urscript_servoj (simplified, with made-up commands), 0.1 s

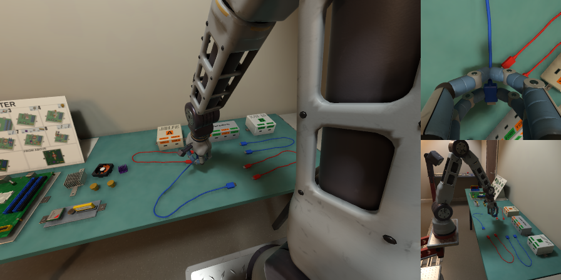R joints -17 15 133 -1 17 -17, 732 130 72, 25 7 -97, 79 57 25, 0, tips 18 -6 143, 18 4 142, -18 14 145, -18 -15 146. Torso joints 332. Base. Head -13 40. Camera 319 170 514, 75 -18 -64, -23 -97 0
servoj([-0.2999, 0.2573, 2.3273, -0.0131, 0.2949, -0.3028])
rq_move(255)
set_thumb([0.018, -0.006, 0.143])
set_index([0.018, 0.004, 0.142])
set_middle([-0.018, 0.014, 0.145])
set_ring([-0.018, -0.015, 0.146])
set_torso([0.332])
set_base([0.000, 0.000, 0.0000])
set_head([-0.2311, 0.6988])

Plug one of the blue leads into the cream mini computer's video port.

servoj([-0.3541, 0.2866, 2.2838, -0.0087, 0.2854, -0.5411])
set_thumb([0.018, 0.021, 0.125])
set_index([0.018, -0.032, 0.113])
set_middle([-0.018, -0.033, 0.110])
set_ring([-0.018, 0.034, 0.109])
set_base([0.000, 0.000, 0.0001])
set_head([-0.2291, 0.6968])
